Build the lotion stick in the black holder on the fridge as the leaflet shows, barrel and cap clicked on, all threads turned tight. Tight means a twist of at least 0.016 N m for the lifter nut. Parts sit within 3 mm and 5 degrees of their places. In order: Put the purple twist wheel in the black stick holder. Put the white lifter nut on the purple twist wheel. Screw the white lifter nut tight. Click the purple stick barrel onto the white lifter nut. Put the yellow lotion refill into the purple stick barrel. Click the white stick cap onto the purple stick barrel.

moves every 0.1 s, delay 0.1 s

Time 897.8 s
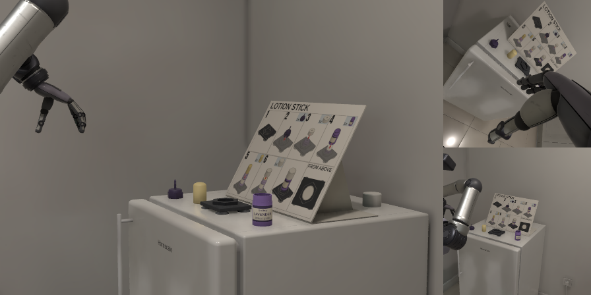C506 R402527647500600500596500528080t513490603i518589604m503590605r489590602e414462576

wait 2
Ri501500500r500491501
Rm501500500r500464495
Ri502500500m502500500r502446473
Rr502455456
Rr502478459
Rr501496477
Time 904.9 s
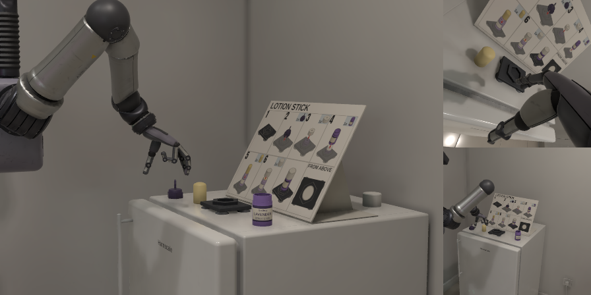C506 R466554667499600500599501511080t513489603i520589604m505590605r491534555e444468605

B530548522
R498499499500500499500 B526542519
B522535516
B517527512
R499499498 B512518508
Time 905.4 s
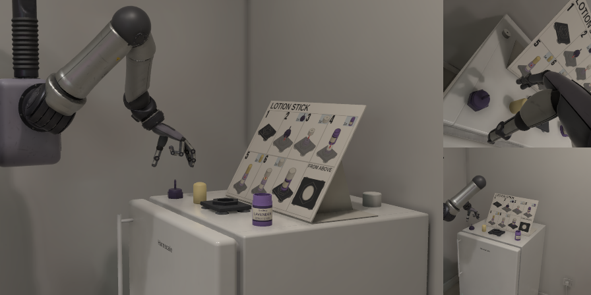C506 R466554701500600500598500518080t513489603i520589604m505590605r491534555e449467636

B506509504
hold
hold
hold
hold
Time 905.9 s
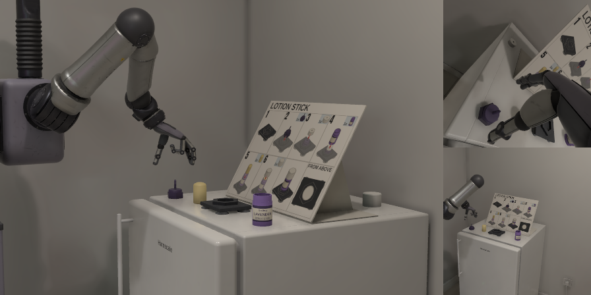C506 R466554706500600500598500519080t513489603i520589604m505590605r491534555e449467639

hold
hold
hold
R500503498t500505501i500492501m500495500
R501508497
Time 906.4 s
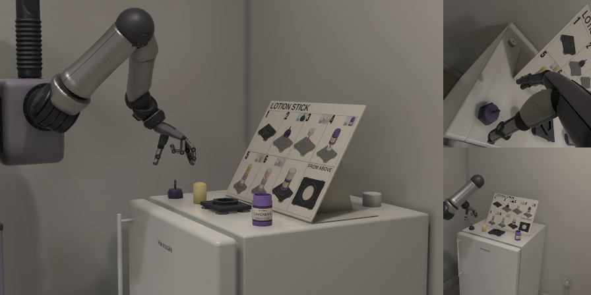C506 R466554706500600500598500519080t513490603i520587605m505589605r491534555e449468639

R501516495t500504501m500495500
R501522495t500506500i500495500m500495500
R501527495500499500500t500506500i500495500m500495500
R501530496i500495500m500495500
R501530498t500505500i500495500m500495500
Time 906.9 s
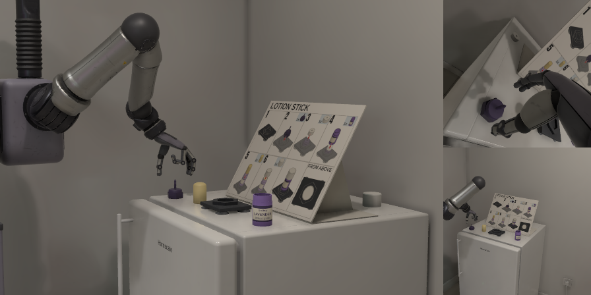C506 R467563703500600500598500519066t513499604i520577605m505580605r491534555e453471641

R500528499t500506500i500495500m500495500
R500523500t500506500i500495500m500495500
R499518500t500505500i500495500m500495500
R499513500t500505500i500495500m500495500
R499508501t500505500i500495500m500495500
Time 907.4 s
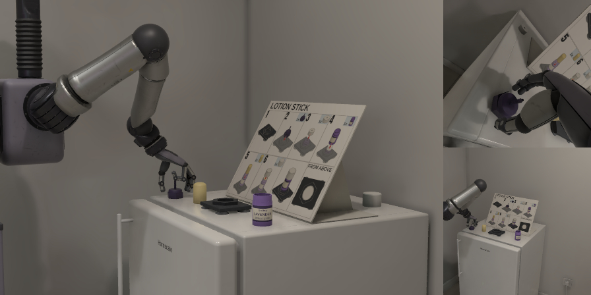C506 R467573703500600500598500520052t513507604i520569605m505573605r491534555e458477646

R499504501t500505500i500495500m500495500
Rt500505500i500495500m500495500
Rt500504500i500495500m500495500
Rt500504500i500495500m500495500
Rt500504500i500495500m500495500
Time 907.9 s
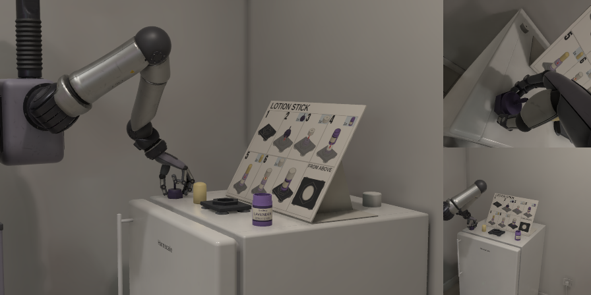C506 R467574703500600500598500520039t513512604i520563605m505566605r491534555e458477646

Rt500499500i500501500m500495500
Ri500501500m500495500
R499498500t500501500i500498500m500499500
R499489500t500507499i500495499m500499499
R501476498t501513499i500493499m500498499r500500498
